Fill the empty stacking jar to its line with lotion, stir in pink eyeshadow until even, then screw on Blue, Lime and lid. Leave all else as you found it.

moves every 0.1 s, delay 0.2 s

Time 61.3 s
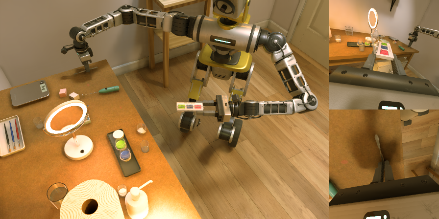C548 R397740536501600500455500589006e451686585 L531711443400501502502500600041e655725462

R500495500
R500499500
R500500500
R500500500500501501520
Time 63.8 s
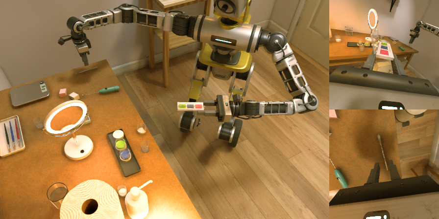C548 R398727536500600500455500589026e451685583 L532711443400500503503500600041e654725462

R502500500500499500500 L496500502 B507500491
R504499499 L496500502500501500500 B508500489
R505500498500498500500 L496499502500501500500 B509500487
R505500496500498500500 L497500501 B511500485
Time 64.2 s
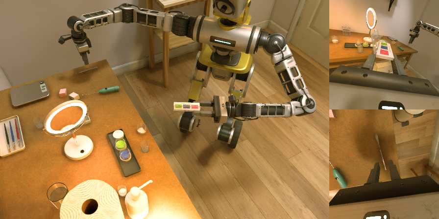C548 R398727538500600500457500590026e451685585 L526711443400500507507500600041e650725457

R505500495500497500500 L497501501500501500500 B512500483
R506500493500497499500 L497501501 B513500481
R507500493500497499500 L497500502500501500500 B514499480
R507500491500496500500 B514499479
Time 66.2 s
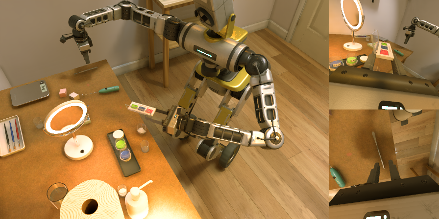C548 R398727539500600499457500590026e449683590 L480711437407500537537500593041e603726414

R502500490 L503500497500499500500 B505500493
R501500492500498500500 L502500498 B503500496
R499500495 L502500498500499500500 B502500498
R499499500500500500500 L504500497
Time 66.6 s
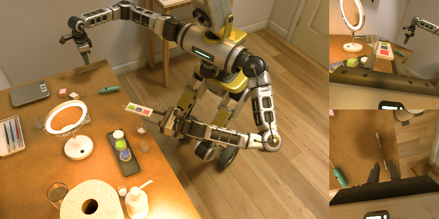C548 R398727537500600500456500590026e448683589 L479711436408500538538500592041e600725411

R499500503 L503500497500499500500 B501500502
R501500505 L503499498 B502500506
R502500505500501500500 L503499497500498500500 B504500508
R503500508 L503500496 B505500510
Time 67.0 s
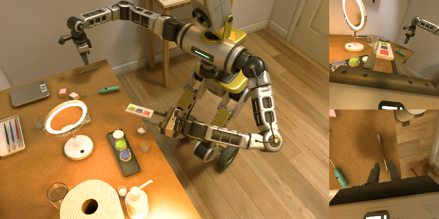C548 R398727536500600500455500589026e447683588 L481711434407500536536500593041e603725411

R505500513500501500500 L503500497 B506500512
R506500516500502500500 L503500497500499501500 B507500514
R506500519500503500500 L503500498 B507500516
R507500522500503500500 L503500498 B508500518
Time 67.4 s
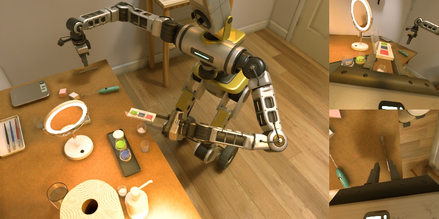C548 R397727533500600500454500589026e446684586 L484711427405500530530501595041e607725411

R508500524500503500500e514507515 L503500498500499500500 B509500519
R508500526500503499500e515513515 L502500498 B510500521
R508500529500504500500 L502500499 B510500522
R509500530500504500500 L502500499 B510500522
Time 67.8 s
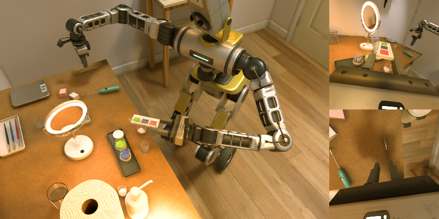C548 R397727532500600499453501588026e445688584 L488711419403500523523501597041e612725411

R509500532501504500500 L501500499500499500500 B511501523
R509500533501504500500 L501500499 B511501523
R509500533500504500500 B511500523
R509500535500505499500e520513516 B511500523
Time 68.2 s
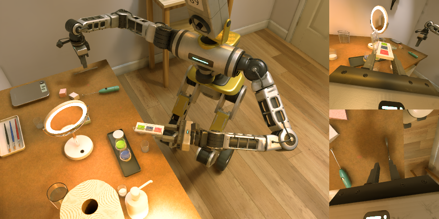C548 R397727531500600500452500588026e445692580 L492711411401500516516500599041e617724411

R509500534500505499500 B510500523
R509500532500505500500 L499500500 B510500522
R509500532501504500500 B509500520
R508500531501504500500e518508512 L498500501 B509500519
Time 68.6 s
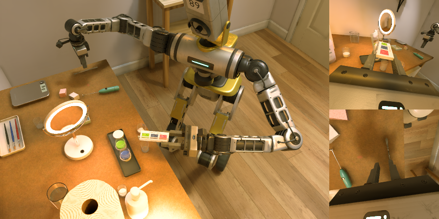C548 R397727531500600499452501588026e447697576 L497711403400500509509501600041e621724412

R508500529500504500500e517508511 L498500501500501500500 B508500518
R507500526500504500500e516506510 L498500501 B508500516
R506500525500503500500e515505509 L498499501500501500500 B507500514
R506500522500503500500e513504508 L497500501 B506500512
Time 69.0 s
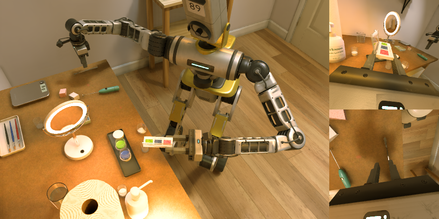C548 R397727532500600500453500588026e449700573 L500711398400500505505500600041e624724413

R505500519500503500500 L497500502500501500500 B504500510
R504500515500503500500 L497500502 B503500507
R503500513 L497500502500501500500 B502500505
R503500510501501500500 L496500501 B502500503
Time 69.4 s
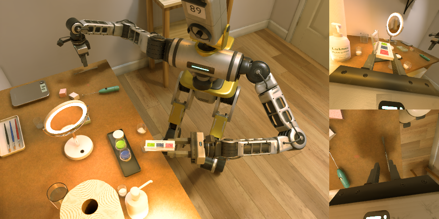C548 R397727534500600499454501589026e452701571 L501711395400500503503500600041e625725413

R502500506501501500500 L496499501500501500500
R501500504500501500500 L497500501
R500500504 L497500502500501500500
R500500503500501500500
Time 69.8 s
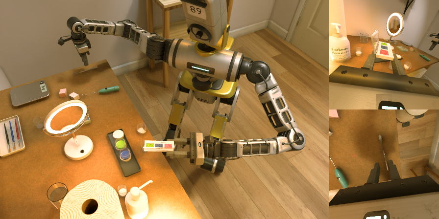C548 R398727536500600500455500589026e453701571 L500711395400500504504500600041e623725412

hold
hold
L500500500 B501500501
B506500509
B514500525
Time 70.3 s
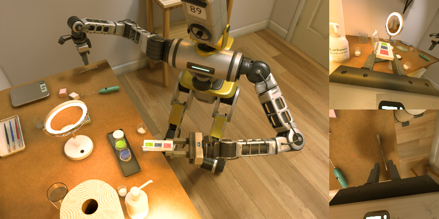C548 R398727537500600500456500590026e453701572 L500711395400500504504500600041e623725412

B524501542
R500500498 L501500499 B533502555
R500500498 B537502562
R500500498 B537502564
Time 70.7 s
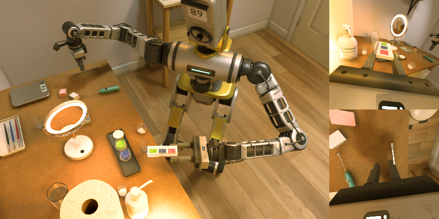C548 R392727516500600500448500585026e443701551 L507711384400500495495500600041e629725412

L500500500 B535502560
B529502550
R500500501 B521501536
B510500518
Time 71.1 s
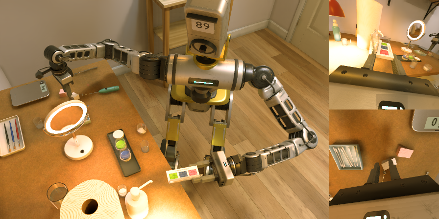C548 R387727467500600500431500573026e430701517 L527712362403500475475500597041e639725414

R499500502 L499499501
hold
R500500501
hold
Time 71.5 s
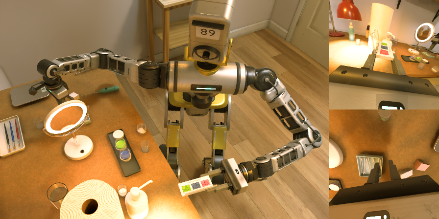C548 R387727460500600500429500571026e429701511 L530711359404500472472500596041e641725415

L499500500
hold
L500500500
hold
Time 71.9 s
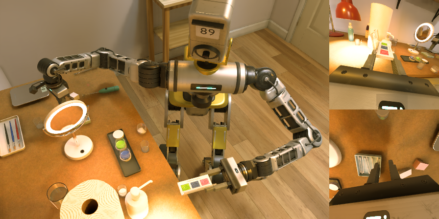C548 R387727460500600500429500571026e429701511 L529711359404500472472500596041e641725414

hold
R499500499500501500500
R497502494500505500500e497493499
R494505488500510500500e494487497
R491508483499514499500e492483495
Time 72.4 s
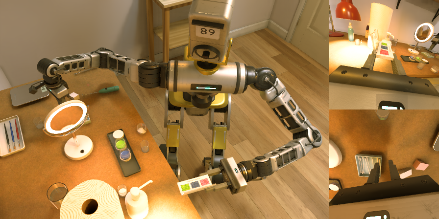C548 R387727459500600500432500573026e428700511 L530711359404500472472500596041e641725415

R489509479499517499500e489479491
R488509478499518499500e489478490
R488509478499518500500e489479488
R488509478498518500500
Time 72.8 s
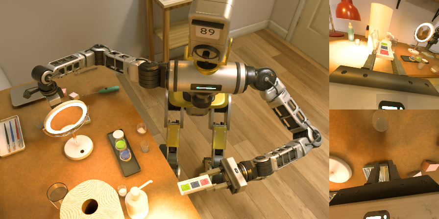C548 R381731449501600499454502589026e424691507 L530711359404500472472500596041e641725415

R488508478498519500500
R487508478499519500500
R487507478499518500503
R487506478499518500500
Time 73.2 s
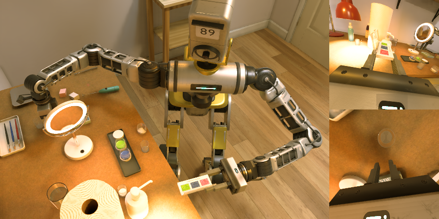C548 R377735441501600497478503597026e419688500 L530711359404500472472500596041e641725414

R486505478499518500503
R485504478499518500500
R484502480499518501500
R483497482499518501500
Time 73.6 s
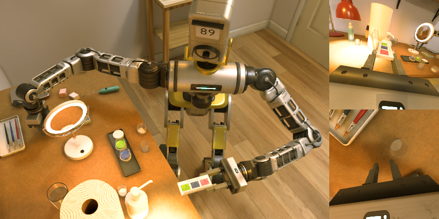C548 R370737431500600496506504600032e414687490 L530711359404500472472500596041e641725414

R482492485498518501500
R483486493498518501500
R484482501499518501500
R485481508499518500500e500501494
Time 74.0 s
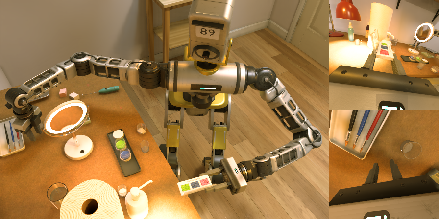C548 R362733425498600494536507593032e412686482 L530711359404500472472500596041e641725414

R485482512499518500500e500503497
R484485514499518501500
R481489513500518501500
R478495510500518501500
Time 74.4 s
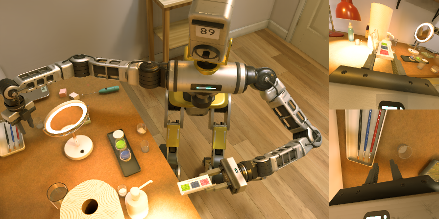C548 R355725431495600493560508579032e411686480 L530711359404500472472500596041e641725415

R476500507500518501500
R475504503500518501500
R476508499499518501500
R479508498499516502500
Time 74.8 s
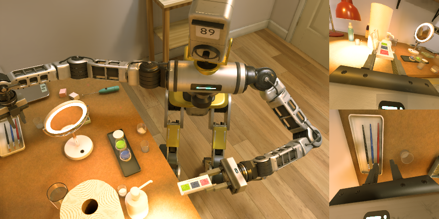C548 R346725433493600494578509562032e410684473 L530711359404500472472500596041e641725415

R483507498500512502500
R490504498500506501500
hold
hold
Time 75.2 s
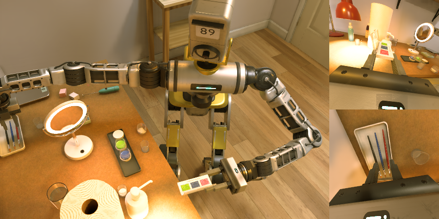C548 R339728432491599495588510547032e410683463 L530711359404500472472500596041e641725415

hold
hold
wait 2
R498504499500501500487
R496508498500502500479
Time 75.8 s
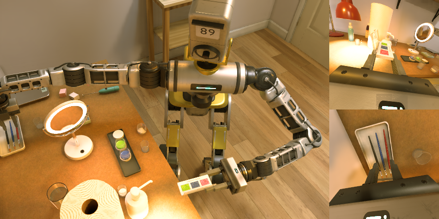C548 R339728432491599495588511547032e410683463 L530711359404500472472500596041e641725415

R496510497
R497510497
R497509498
R498509499
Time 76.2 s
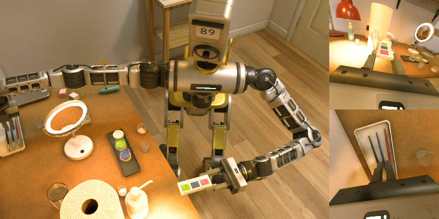C548 R337732431491599495588510546011e410683458 L530711359404500472472500596041e641725415

R499508500
R499506500
R500503499
hold
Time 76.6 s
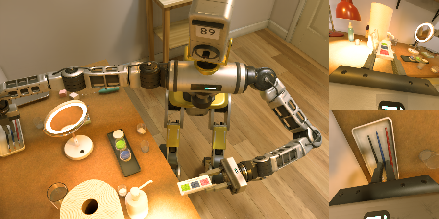C548 R336735431491599495588511546011e410684456 L530711359404500472472500596041e641725415

hold
hold
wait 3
R499504500
R499508500
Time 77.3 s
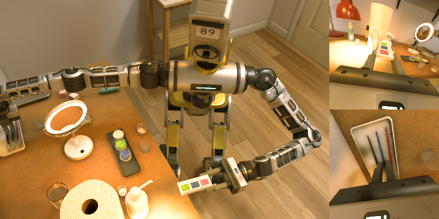C548 R336736431491599495588511546011e410684456 L530711359404500472472500596041e641725415

R500508499
R499505500
R499502500
hold
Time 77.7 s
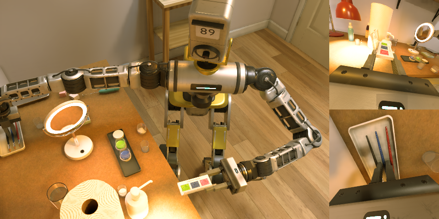C548 R336739431491599495588511546011e410685455 L530711359404500472472500596041e641725415

hold
R500500500500500500489
hold
hold
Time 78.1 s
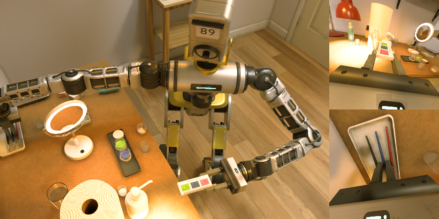C548 R336739431491599495588511546008e410685454 L530711359404500472472500596041e641725415

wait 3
R501498500
R501496500
R500497501
hold
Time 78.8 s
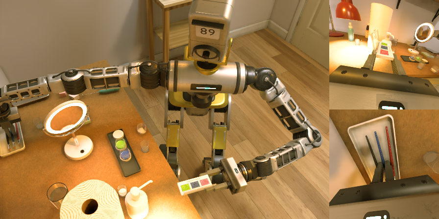C548 R336738431491599495588511546007e410685456 L530711359404500472472500596041e641725415

hold
R501493500
R501487500
R501484501
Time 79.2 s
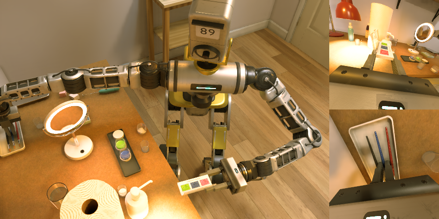C548 R336738431491599495588511546007e410684456 L530711359404500472472500596041e641725415

R502486500
R501491501
hold
hold
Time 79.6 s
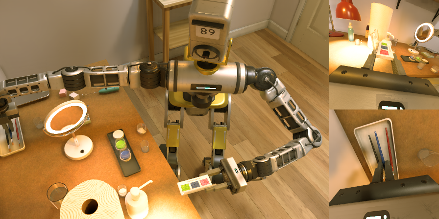C548 R337731431491599495588511546007e410683457 L530711359404500472472500596041e641725415

hold
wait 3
B497500499
B490500497
B479500494
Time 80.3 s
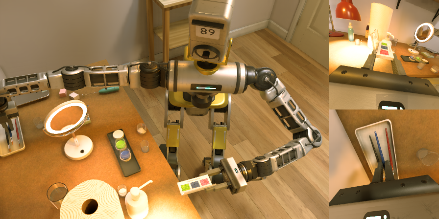C548 R337731431491599495588511546007e410683458 L530711359404500472472500596041e641725415

B467500491
B457501488
B449501485
B443501483
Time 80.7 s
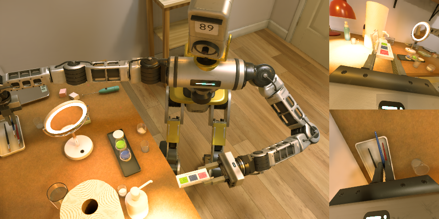C548 R337731446491599495589510544007e411683474 L528711370403500474474500597041e640725425

B438501482
B435501481
B435501481
B437501482
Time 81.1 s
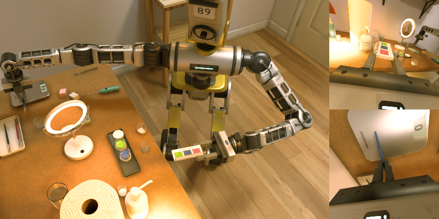C548 R338731488490599496592511538007e413683508 L524711401402500480480500598041e640725447

B440501483
B446501484
B453501486
B461500488
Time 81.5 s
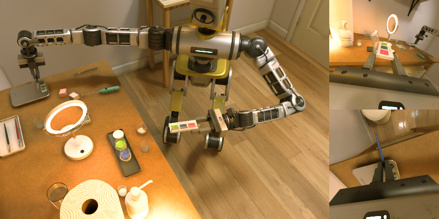C548 R341731522490599496593511534007e418683541 L523711425401500485485500599041e641725468

B471500491
R500501499501501500500 B482500495
hold
hold
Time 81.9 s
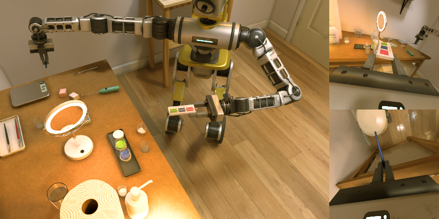C548 R344731545490599497595511530007e421683558 L523711442401500488488500599041e641725479

R500500500
hold
hold
hold
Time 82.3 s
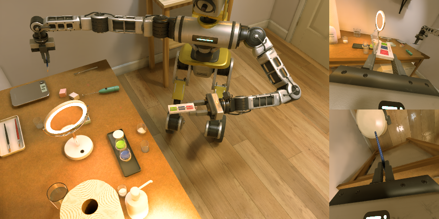C548 R344731544490599497595510530007e421683558 L523711442401500488488500599041e641725478

R507499495500495500500 L495501499494500499500
R514499490500490500500 L489501498488500499500
R521498487500485499500 L485501498485499498500
R526498484499482499500 L483502497483499497500
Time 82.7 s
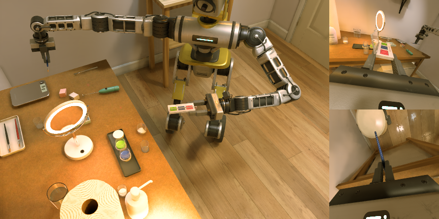C548 R347731542490599497592511537007e421684565 L520711442401500488488509599041e639726478

R528498483500481499500 L483503496482499497500
R528498482500481499500 L482503497481499498500
R527498482500481499500 L482503496481499498500
R527498483500481499500 L483502497482499497500
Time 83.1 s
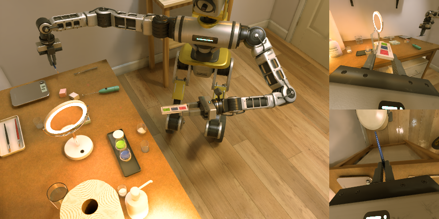C548 R357730536491599495581510558007e424684576 L514712440401500486487532594041e633727474

R527497483500481499500 L483502497482499497500
R527497482500481499500 L483502496482499497500
R527498483501481499500 L482502496481499497500
R527498483501481499500e500502502 L482502496481499497500
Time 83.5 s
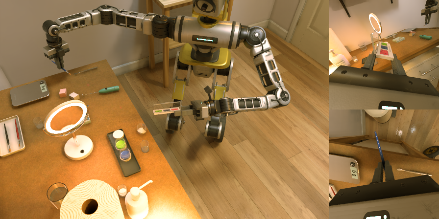C548 R369729528494600493561509579007e426684580 L506713439401500485488558581041e626728472

R527498483501481499500e499503501 L483503497482499497500
R527497483500481499500e499501500 L483502497482499497500
R527497483500481499500e499500499 L483502497482499497500
R527498484501481499500e498500498 L483502497482499497500
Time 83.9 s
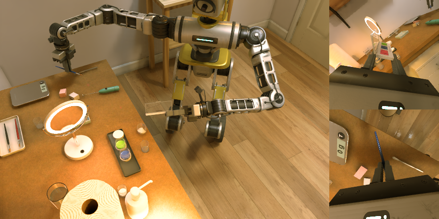C548 R381728520497600493535508593007e426684581 L498714437401500484490579561041e619727469

R527498483501481499500e498500497 L482502496482499497500
R527498483500481500500e497500496 L482502496481500497500
R527498483500481500500e497500495 L483503497482500496500
R528498484501481500500e497500493 L483502497482499496500
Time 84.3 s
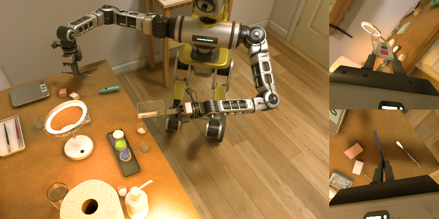C548 R394727512500600493503507600007e425684580 L489715436401500483494594533041e612725466

R527498484501481500500 L482502497482499497500
R527498484501481499500 L483502496482499497500
R527497484501481499500 L483502496482499496500
R527497484500481500500 L483503497482499496500
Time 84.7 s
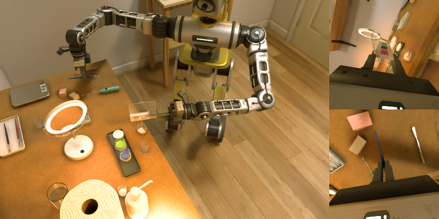C548 R405726506501600495478505597007e424684576 L482716435402500482498600509041e605722464

R527498484500481500500 L483505497482499497500
R527498484501481500500 L485507497484499497500
R527498484501482500500 L492512498491499498500
R527498484500482500500 L498514499
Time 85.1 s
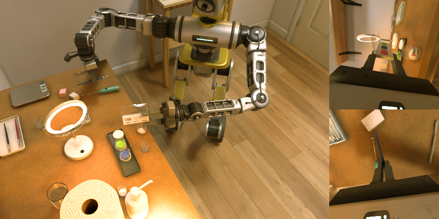C548 R418725498502600496447504585007e422684570 L474719433402500480504598478041e598720463

R527498484500481500500 L500511500500500500500
R527498484501481500500 L500503500
R528498484500481501500
R528498484500481501500
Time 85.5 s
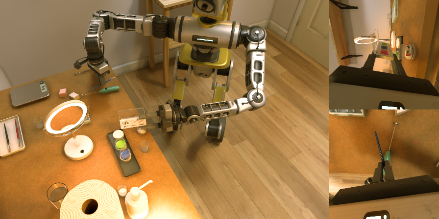C548 R429724492503600498428504569007e421683562 L473723433402500480505597476041e597720463

R527498484500481500500
R526498484501481500500
R527498484500481500500e501495475 Le499500500
R527498484500481500500
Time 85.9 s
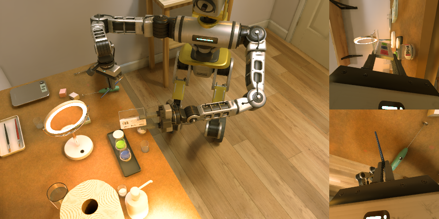C548 R441723484502600499411503545007e420683551 L473723433402500480505597476041e597720463

R527497484500481501500
R527498484500481501500
R527498484500482500500
R526498484500482500500 L500500500
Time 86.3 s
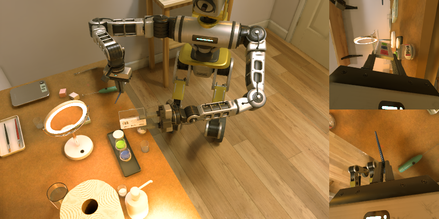C548 R454722476501600500401501514007e422682539 L473723433402500480505597476041e597720463

R526499483500481501500
R525499482499483501500
R519501481499488500500
R512504481500493500500
